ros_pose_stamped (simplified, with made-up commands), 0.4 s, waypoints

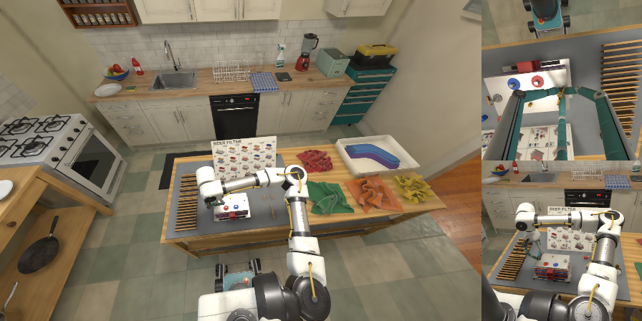R 458 84 138, 3 -3 -100, 60 80 0, 10, tips 0 -12 199, 9 4 199, -11 7 199. Base. Camera 86 -13 1004, 60 -7 -80, -11 -99 0
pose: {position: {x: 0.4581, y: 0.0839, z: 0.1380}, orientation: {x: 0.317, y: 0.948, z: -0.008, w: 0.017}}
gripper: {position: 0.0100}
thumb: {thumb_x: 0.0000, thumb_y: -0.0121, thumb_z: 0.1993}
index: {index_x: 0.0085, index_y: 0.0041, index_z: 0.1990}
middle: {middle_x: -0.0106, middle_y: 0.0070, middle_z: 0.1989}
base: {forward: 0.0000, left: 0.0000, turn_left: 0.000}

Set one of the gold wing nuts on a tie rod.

pose: {position: {x: 0.4602, y: 0.0851, z: 0.1368}, orientation: {x: 0.577, y: 0.816, z: -0.013, w: 0.013}}
gripper: {position: 0.0000}
thumb: {thumb_x: -0.0010, thumb_y: 0.0019, thumb_z: 0.1942}
index: {index_x: -0.0048, index_y: -0.0008, index_z: 0.1938}
middle: {middle_x: 0.0044, middle_y: -0.0081, middle_z: 0.1908}
base: {forward: -0.0001, left: -0.0001, turn_left: 0.000}
